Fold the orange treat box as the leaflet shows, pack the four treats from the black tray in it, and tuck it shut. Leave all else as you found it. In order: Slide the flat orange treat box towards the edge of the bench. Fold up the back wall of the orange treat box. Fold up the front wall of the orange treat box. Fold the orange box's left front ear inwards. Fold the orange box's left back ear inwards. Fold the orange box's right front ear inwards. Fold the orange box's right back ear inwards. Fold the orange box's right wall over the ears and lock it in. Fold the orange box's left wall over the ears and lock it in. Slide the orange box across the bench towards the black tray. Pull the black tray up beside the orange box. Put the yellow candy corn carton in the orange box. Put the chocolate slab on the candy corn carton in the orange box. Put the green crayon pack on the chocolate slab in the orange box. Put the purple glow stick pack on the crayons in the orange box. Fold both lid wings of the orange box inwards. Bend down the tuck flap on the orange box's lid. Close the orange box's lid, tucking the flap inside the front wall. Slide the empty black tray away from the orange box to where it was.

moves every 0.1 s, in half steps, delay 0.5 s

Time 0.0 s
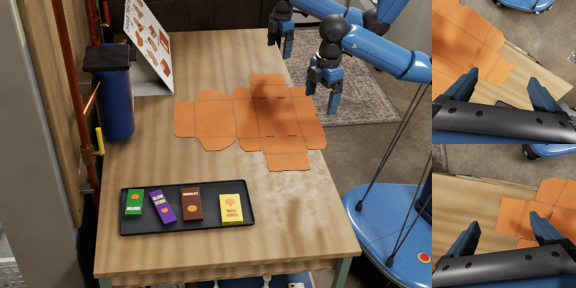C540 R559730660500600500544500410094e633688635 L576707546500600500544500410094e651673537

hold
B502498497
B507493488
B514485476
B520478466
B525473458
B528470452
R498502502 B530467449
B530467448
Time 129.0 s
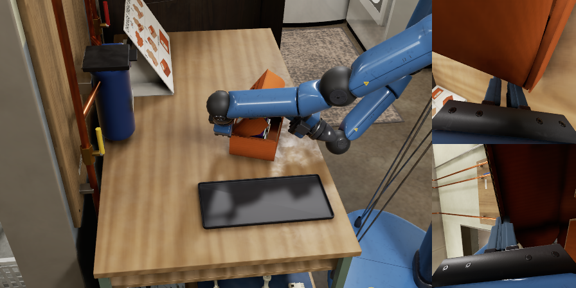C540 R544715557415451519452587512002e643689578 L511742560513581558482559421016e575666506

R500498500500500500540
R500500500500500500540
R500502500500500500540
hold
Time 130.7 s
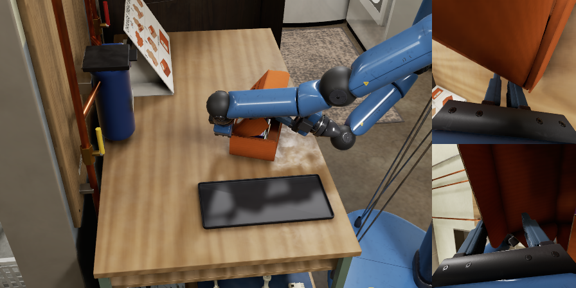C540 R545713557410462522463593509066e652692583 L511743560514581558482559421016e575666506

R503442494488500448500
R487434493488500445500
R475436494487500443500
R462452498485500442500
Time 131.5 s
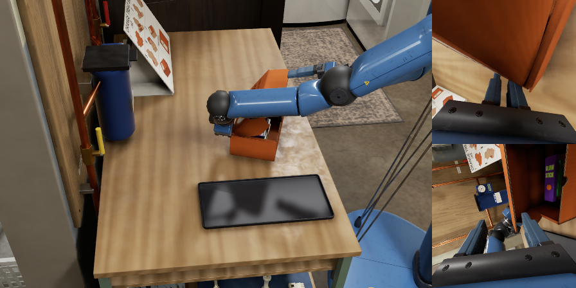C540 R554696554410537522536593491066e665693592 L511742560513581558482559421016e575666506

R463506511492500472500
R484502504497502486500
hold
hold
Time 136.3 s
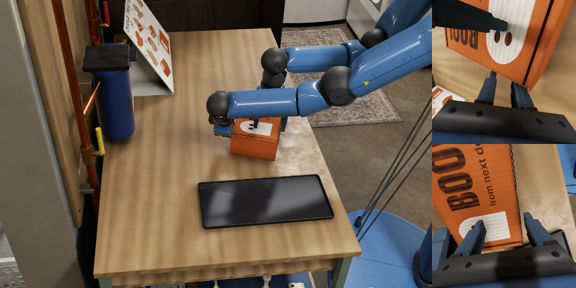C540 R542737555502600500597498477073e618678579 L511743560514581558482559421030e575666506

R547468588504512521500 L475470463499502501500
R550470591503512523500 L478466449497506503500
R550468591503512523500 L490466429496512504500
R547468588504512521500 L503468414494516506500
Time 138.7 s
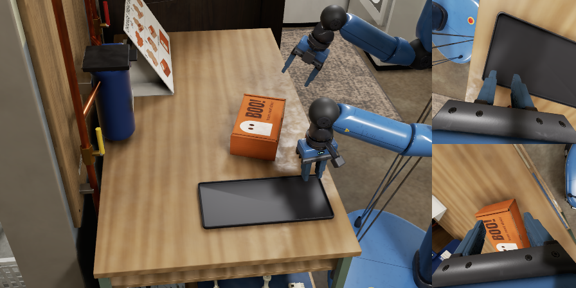C540 R564716594464593509585537462073e659693593 L570740503501600506402502478030e648692487

L501512501500500500492
L503526500
L503538500
L501544501
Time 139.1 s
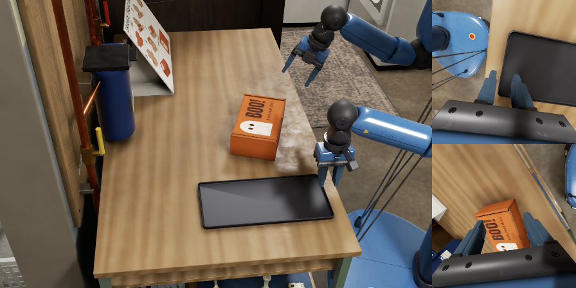C540 R564716594464593509585537462073e659693593 L579742501500600500401500489030e657691485

L501538501
L500528500
L500518500
L500510500
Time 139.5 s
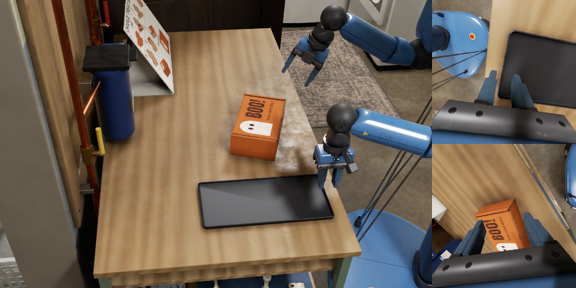C540 R564716594464593509585537462073e659693593 L579745501500600500401500489030e657691485

L500506500
hold
hold
hold
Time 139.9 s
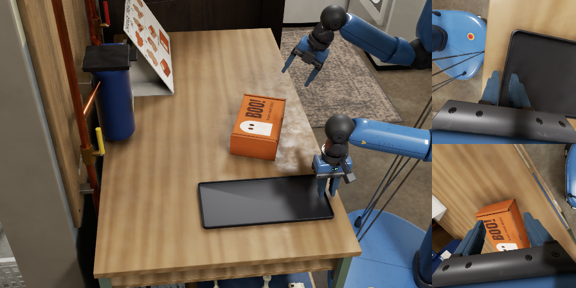C540 R564716594464593509585537462073e659693593 L579754501500600500401500489022e657691485

L500498500500500500478
hold
hold
hold
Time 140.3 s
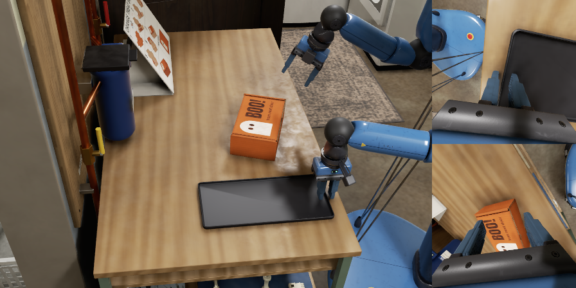C540 R564716594464593509585537462073e659693593 L579755501500600500401500489022e657691485

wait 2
L496500499
L487500498
L475500497
L463500497
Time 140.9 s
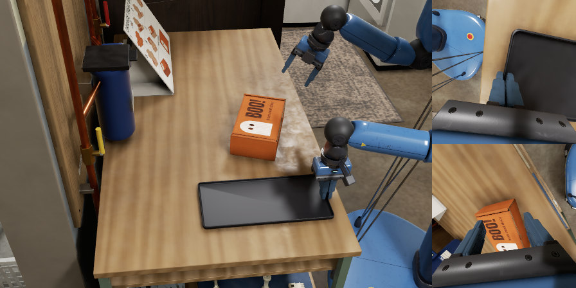C540 R564716594464593509585537462073e659693593 L579755501500600500401500489003e657691485

L451500495
L441500494
L434500492
L431500492
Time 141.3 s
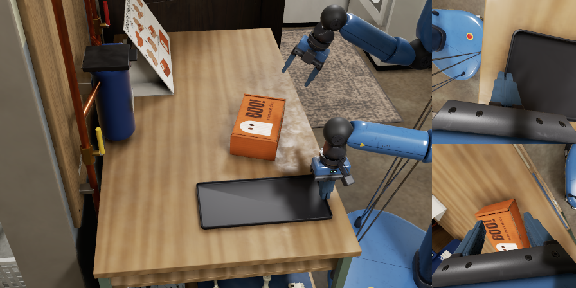C540 R564716594464593509585537462073e659693593 L578755501500600500401500489003e656691485

L431500492
L431500492
L431500492
L431500492
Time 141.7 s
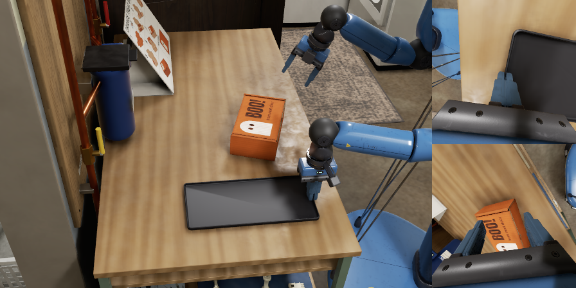C540 R564716594464593509585537462073e659693593 L567755500500600500401500489003e646693488

L431500492
L431500492
L436500492
L446500494
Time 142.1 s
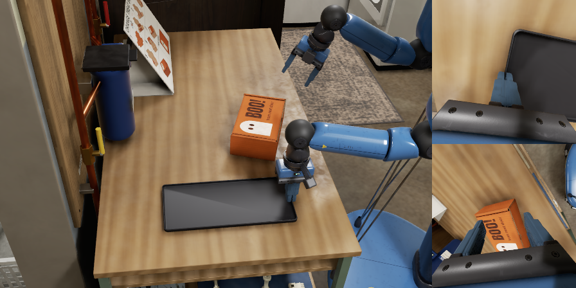C540 R564716594464593509585537462073e659693593 L552755498501600500401501489003e631693490

L456500495
L469500497
L483500497
L493500498
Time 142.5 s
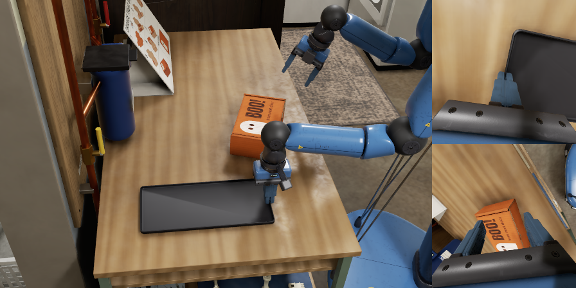C540 R564716594464593509585537462073e659693593 L536755496501600500401501489003e615690490

hold
hold
L500500500500500500537
hold
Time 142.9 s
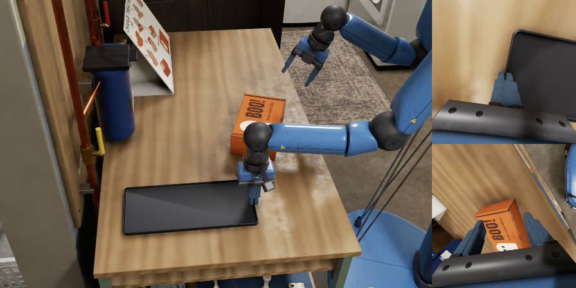C540 R564716594464593509585537462073e659693593 L527755495501600500401501489003e606687491

hold
hold
hold
hold
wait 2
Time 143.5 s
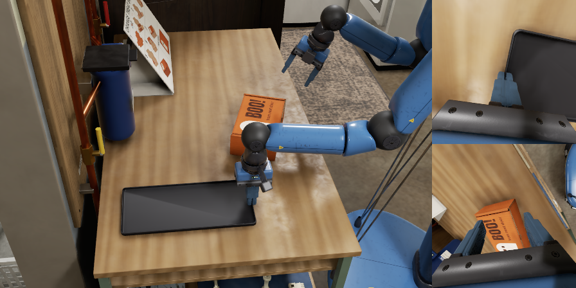C540 R564716594464593509585537462073e659693593 L526755495500600500401500489003e605687491

L500498500
L500486500
L500472500
L510458502
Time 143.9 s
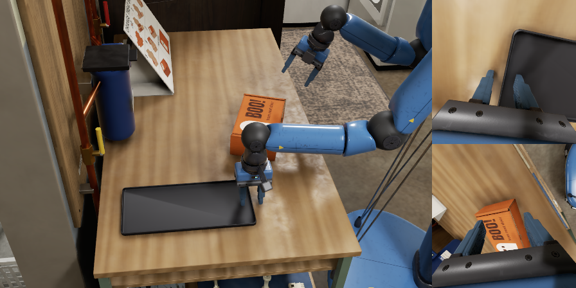C540 R564716594464593509585537462073e659693593 L526755495500600500401500489040e605687491

L523448503
L544448505
L565450507
L575452508
L578452508
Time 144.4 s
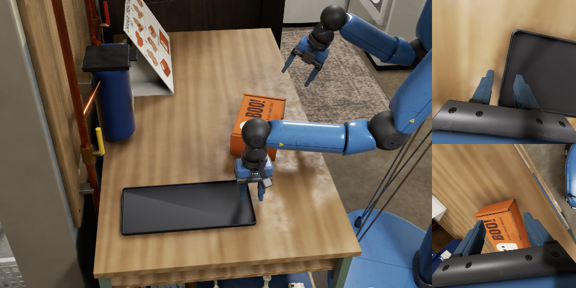C540 R564716594464593509585537462073e659693593 L526751495500600500401500489040e605687491

L581452508
L578454508
L561464508
L544474505
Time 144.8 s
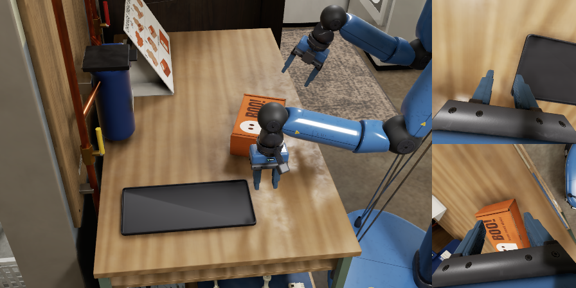C540 R564716594464593509585536462073e659693593 L537739496500600500401500489040e614690490

L524488502
L507498502
hold
hold
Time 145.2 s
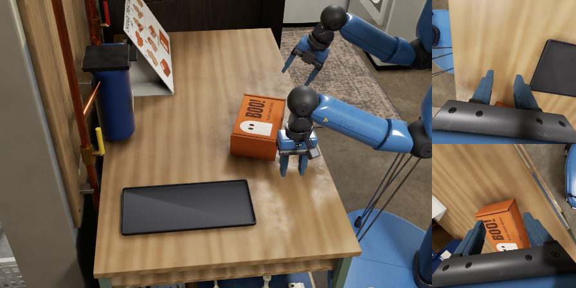C540 R564716594464593509585537462073e659693593 L553729498500600500401500489040e629693490

hold
hold
hold
hold
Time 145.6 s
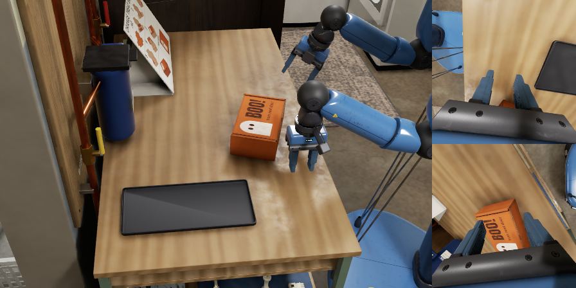C540 R564716594464593509585537462073e659693593 L558726498500600500401500489040e633693489

hold
hold
hold
hold
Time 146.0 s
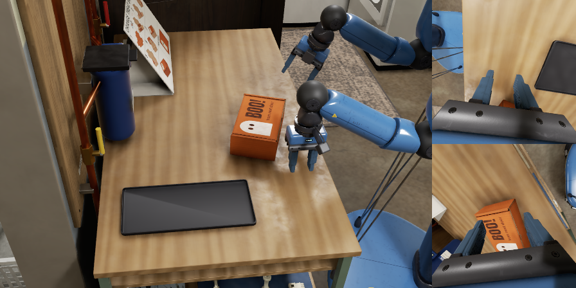C540 R564716594464593509585537462073e659693593 L558726498500600500401500489040e633693489

hold
hold
hold
hold
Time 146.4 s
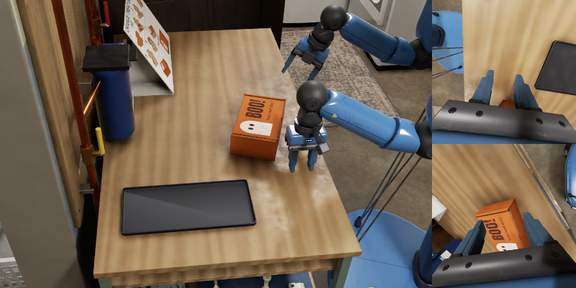C540 R564716594464593509585537462073e659693593 L558726498500600500401500489040e633693489

done
